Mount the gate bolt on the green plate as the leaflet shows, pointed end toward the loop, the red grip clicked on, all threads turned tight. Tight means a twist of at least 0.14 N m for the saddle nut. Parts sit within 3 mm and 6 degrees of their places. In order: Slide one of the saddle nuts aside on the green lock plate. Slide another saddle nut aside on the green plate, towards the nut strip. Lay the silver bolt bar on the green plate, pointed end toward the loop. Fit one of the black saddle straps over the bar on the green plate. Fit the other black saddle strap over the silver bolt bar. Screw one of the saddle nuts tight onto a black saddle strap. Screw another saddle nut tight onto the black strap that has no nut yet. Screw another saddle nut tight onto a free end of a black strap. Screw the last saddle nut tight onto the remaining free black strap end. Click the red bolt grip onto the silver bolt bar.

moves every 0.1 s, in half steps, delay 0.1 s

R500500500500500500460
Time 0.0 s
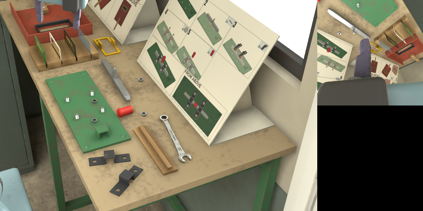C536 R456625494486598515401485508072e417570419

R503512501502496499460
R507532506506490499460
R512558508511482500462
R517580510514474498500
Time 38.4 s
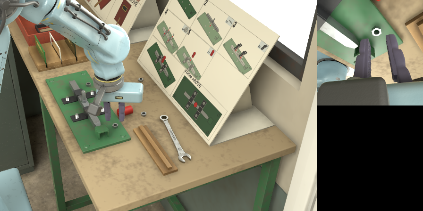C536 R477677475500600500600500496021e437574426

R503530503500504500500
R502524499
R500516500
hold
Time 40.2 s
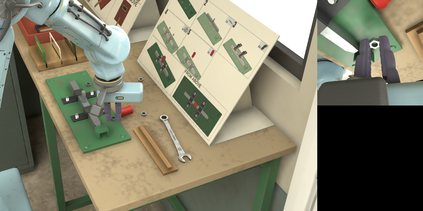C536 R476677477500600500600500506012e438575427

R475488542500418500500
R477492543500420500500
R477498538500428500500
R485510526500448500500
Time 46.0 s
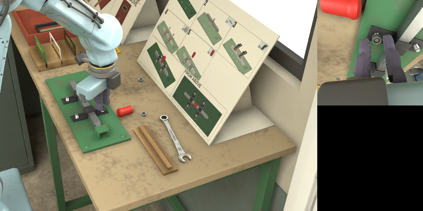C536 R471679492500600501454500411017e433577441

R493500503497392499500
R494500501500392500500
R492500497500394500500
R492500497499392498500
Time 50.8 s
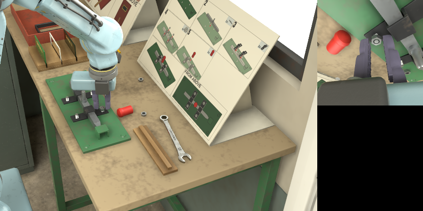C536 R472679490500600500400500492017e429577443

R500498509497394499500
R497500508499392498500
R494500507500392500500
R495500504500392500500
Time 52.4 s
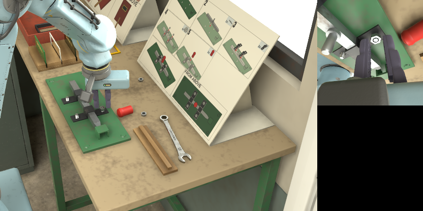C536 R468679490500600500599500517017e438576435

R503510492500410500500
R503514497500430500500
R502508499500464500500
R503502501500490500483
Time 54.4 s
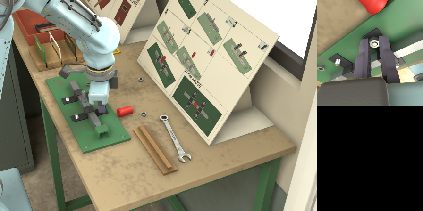C536 R470681492500600500493500400012e434577441

R505500496501608502500
R505500496500606500500
R504498494500606500500
R502498495500608500500
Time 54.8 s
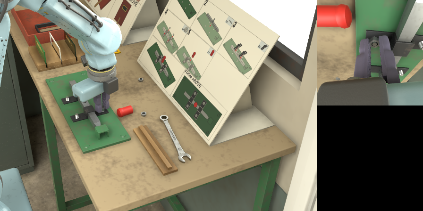C536 R471681491500600500423500437012e432577443

R501500493501606502500
R499498494503600501500
R499498494500590500500
R498498496500560500500
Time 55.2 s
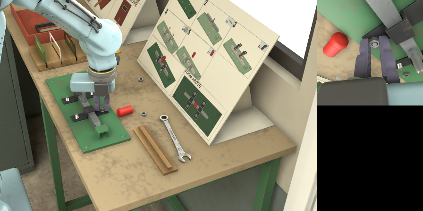C536 R471681490500600500400500508012e429577445

R499498498500526500500
hold
hold
hold
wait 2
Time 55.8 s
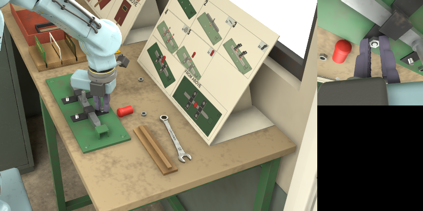C536 R471681490500600500404500527012e427577446

hold
R501496497500500500510
R504496498500494500505
R503492501500464500500
R502490504500430500500
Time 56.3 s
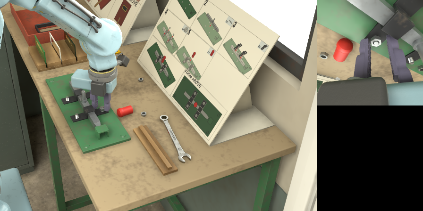C536 R472681490500600500402500522019e428577445

R501490506500408500500
R500496509500396500500
R498500510499392498500
R499500507499394498500
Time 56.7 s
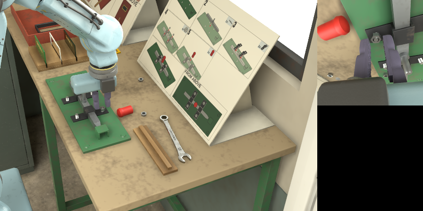C536 R472679491500600501411500454017e430577443

R496498506498392501500
R493500505498394501500
R493500503499394498500
R491500500499392498500
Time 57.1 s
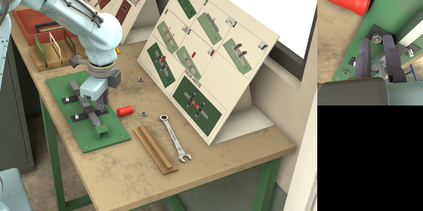C536 R471679493500600500473500404017e432577442

R491500500500392500500
R493502499500394500500
R494500496499394498500
R493500494499394498500
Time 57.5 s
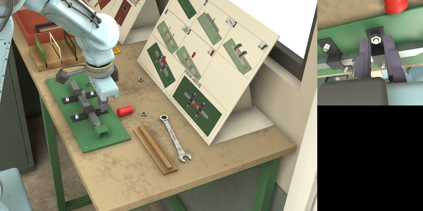C536 R469679492500600500551500414017e434576439

R495500493500394500500
R497500493500394500500
R497500493499394498500
R497500493499398498500
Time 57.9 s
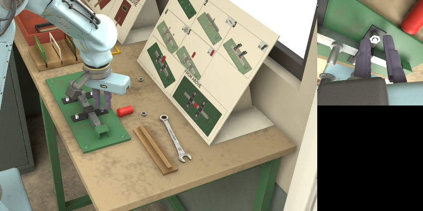C536 R468679491500600500597500477017e436576436

R499500492500398500500
R500502491500400500500
R501510493499410498500
R503514497500428500500
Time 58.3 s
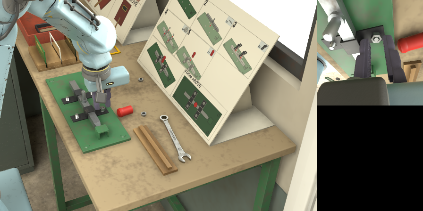C536 R468679489500600500587500550017e438576434

R504508498500460500500
R503502501500488500483
R501500502
R503500503500512500500
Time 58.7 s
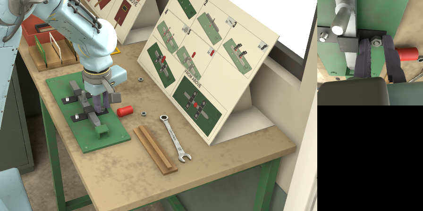C536 R468681489500600500571500571014e440576434

R498500501500542500500
R499500503500574500500
R497500503501594502500
R499500503501604502500
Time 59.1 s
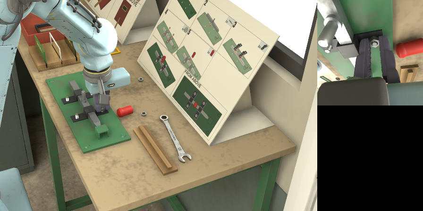C536 R468681490500600500592500539012e439577435

R500500504500608500500
R502500504500608500500
R502500504501608502500
R503500503501606502500
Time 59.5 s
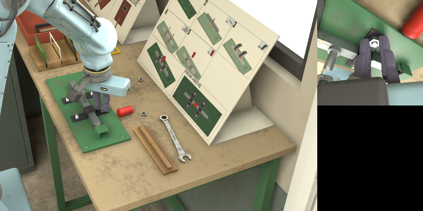C536 R468681491500600501592500460012e437576437

R503500503499608503500
R504500500499606503500
R504500500500606500500
R504500500500608500500
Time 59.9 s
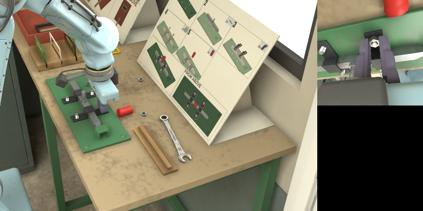C536 R469681492500600500535500406012e435577440

R505500498501608502500
R505500498501608502500
R505500496501606502500
R505500496501608502500
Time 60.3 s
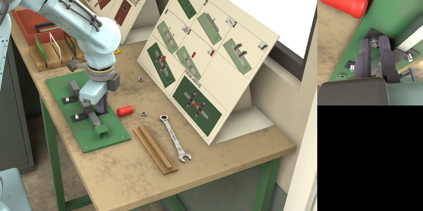C536 R470681492500600500456500410012e432577443

R502500495501608502500
R502500495500606500500
R501498493500606500500
R499498494501602502500
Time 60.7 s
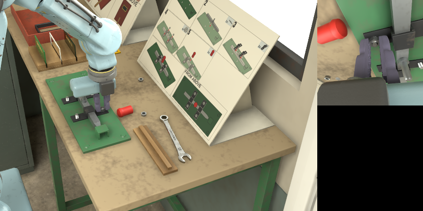C536 R471681491500600500405500470012e430577445

R499498494501590502500
R498498496500562500500
R499498498500526500500
hold
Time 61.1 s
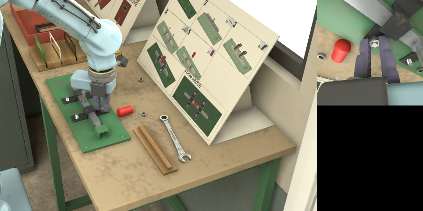C536 R471681490500600500403500526012e427577446

hold
R502498499500500500510
R504498498500494500506
R504494500500464500500
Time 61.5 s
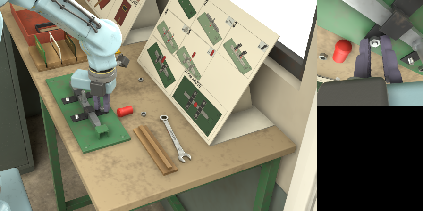C536 R472681490500600500404500526018e427577446

R502490505500430500500
R501490506500408500500
R500494509500398500500
R500498509499392498500
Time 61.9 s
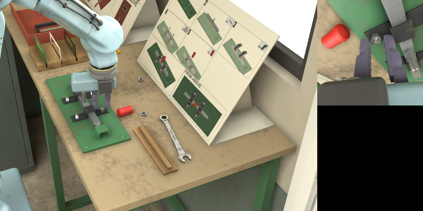C536 R472679491500600500404500472018e429577444

R497500508499394498500
R495500504500394500500
R493500503500394500500
R493500503499392498500
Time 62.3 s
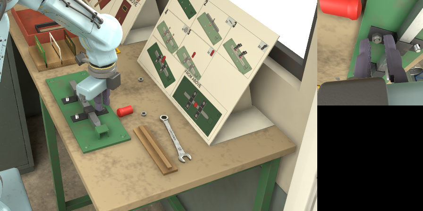C536 R471679492500600500454500411018e431577443

R492500501499392498500
R493500499498392501500
R493500499498394501500
R493502499499392498500
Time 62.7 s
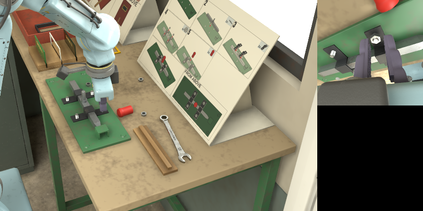C536 R470679492500600500533500406018e433576440

R493502494499394498500
R495500493500394500500
R497500493500394500500
R496500491500396500500
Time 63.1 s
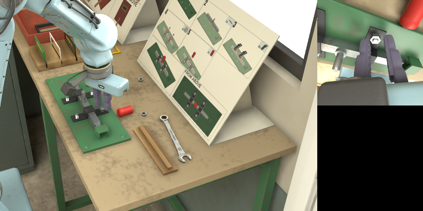C536 R468679491500600500591500458018e435576438

R496500491500396500500
R499500492499398498500
R501502493499400498500
R502508495500410500500
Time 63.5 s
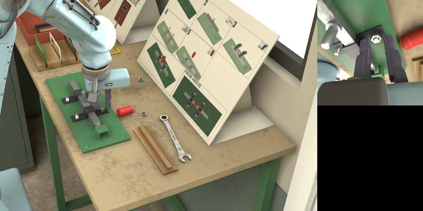C536 R468679490500600500594500535018e437576435

R503512497500430500500
R503508497500460500500
R502502499500488500482
R503500503
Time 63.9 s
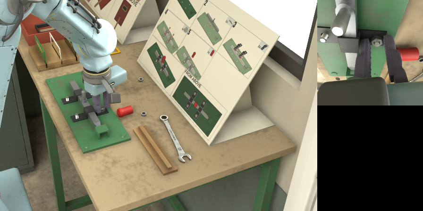C536 R468681489500600500571500571018e440576434

R502500504500510500500
R499500503500542500500
R497500503500574500500
R498500505501594502500
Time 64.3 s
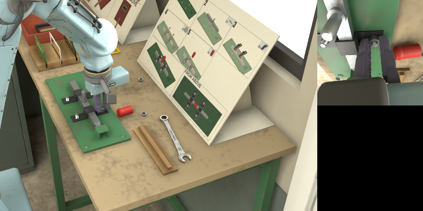C536 R469681489500600500584500554012e440577435

R498500505501602502500
R500500504500606500500
R501500506500606500500
R502500505500608500500
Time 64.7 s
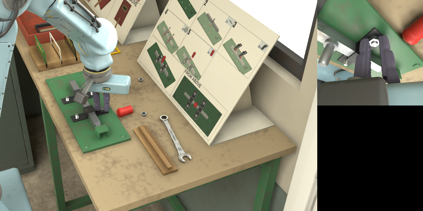C536 R468681491500600500598500479012e437576437

R504500505500606500500
R504500505500608500500
R505500502502606499500
R505500502503606501500
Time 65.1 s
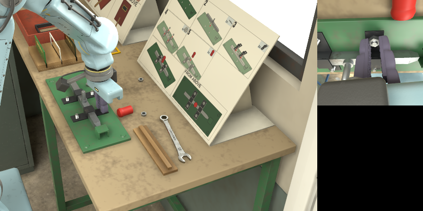C536 R469681492500600500552500415012e435577440

R506500499501606502500
R506500499501608502500
R505500498500610500500
R505500498500608500500
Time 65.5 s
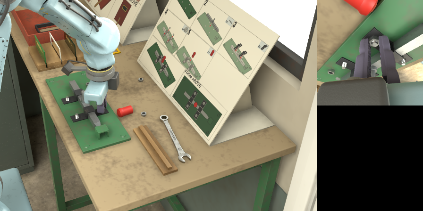C536 R470681492500600500474500403012e432577442

R505500496501606502500
R504500494501606502500
R504500494501606502500
R501500493501606502500
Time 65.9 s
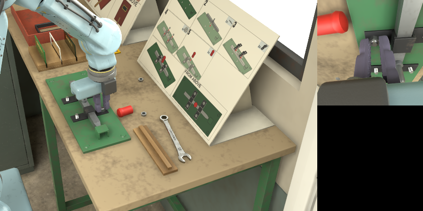C536 R471681491500600500412500452012e430577445

R501500493500600500500
R499500494500590500500
R500500496500562500500
R499500498500528500500
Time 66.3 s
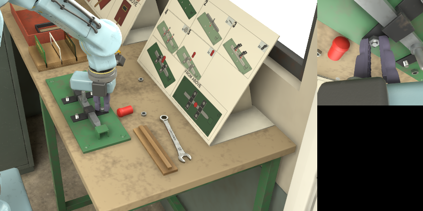C536 R471681490500600500402500520012e427577447

R499500498
hold
R499500498500498500510
R502500499500498500505
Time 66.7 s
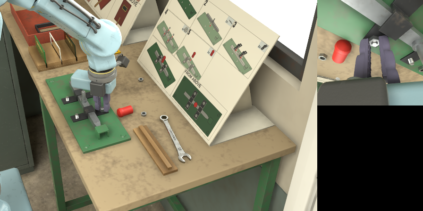C536 R471681490500600500404500527012e426577447

R502500499
R503496501500478500500
R502490504500444500500
R502490505500416500500
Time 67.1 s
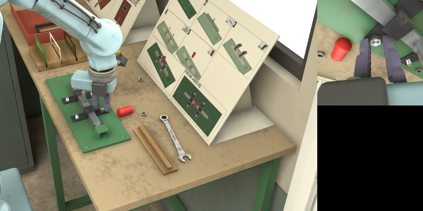C536 R472681490500600500401500515017e427577447

R501494508500398500500
R500496509500394500500
R497498508499392498500
R496500506499394498500
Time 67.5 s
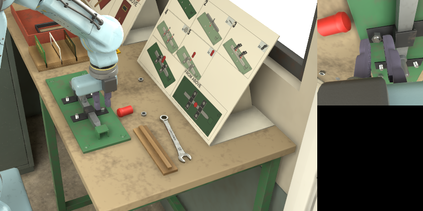C536 R472679492500600500418500443017e430577444

R495500504499394498500
R493500503500392500500
R492500501498392501500
R492500501497392499500
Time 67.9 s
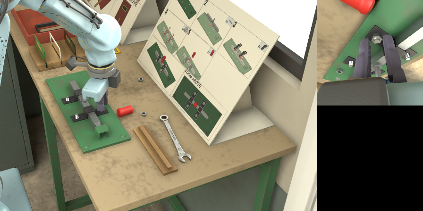C536 R470679493500600500485500401017e432577442

R493500499499392498500
R492500497500392500500
R494500496500392500500
R495502493500394500500
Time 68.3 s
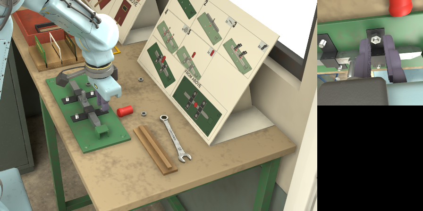C536 R469679492500600500561500421017e434576440

R494500492499394498500
R497500493499396498500
R497500493500396500500
R499500492500398500500
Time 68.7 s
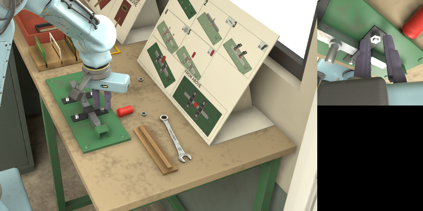C536 R468679491500600500599500489017e436576437

R500500491499398498500
R501506493499406498500
R502514495500418500500
R503512497500448500500
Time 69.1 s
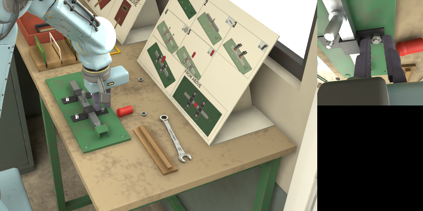C536 R468680489500600500582500558017e438576434

R502504499500480500483
R501500502
R503500503500502500500
R500500500500530500500
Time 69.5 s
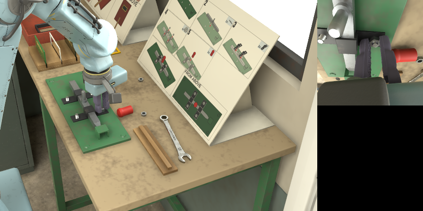C536 R469681489500600500571500570013e440577434

R499500503500564500500
R499500503501586502500
R497500503501602502500
R500500504500608500500
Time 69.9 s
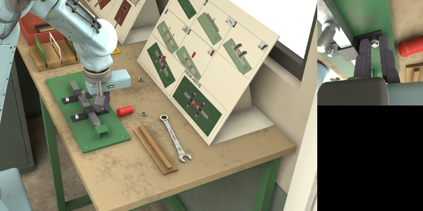C536 R468681490500600500596500528012e439577436

R500500504500608500500
R502500504501606502500
R502500504501606502500
R503500503501608502500
